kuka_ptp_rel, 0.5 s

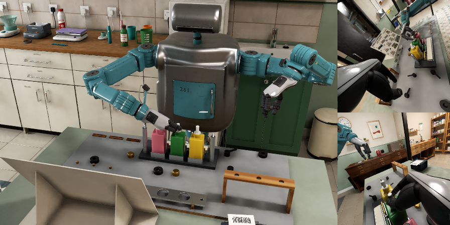R joints 88 36 -78 90 126 -51 13, 488 -1 164, -58 57 -58, 72 70 -3, 0, tips 15 36 124, 16 57 125, 6 45 63. L joints 100 76 -60 107 106 -82 -10, 465 330 254, -1 0 -100, -71 71 0, 11, tips 15 -28 124, 15 -65 126, 6 -43 74. Torso joints 242. Base. Camera 1622 247 834, -86 -21 -46, -24 97 0

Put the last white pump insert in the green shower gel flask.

R: PTP_REL {A1 0.96, A2 0.13, A3 0.36, A4 0.41, A5 0.05, A6 -0.48, A7 1.17}
R: GRIP(8.3)
R: SET_thumb({thumb_x -0.7, thumb_y -17.2, thumb_z 3.3})
R: SET_index({index_x -2.1, index_y 16.0, index_z 4.2})
R: SET_middle({middle_x 0.0, middle_y 0.0, middle_z 1.1})
L: GRIP(10.4)
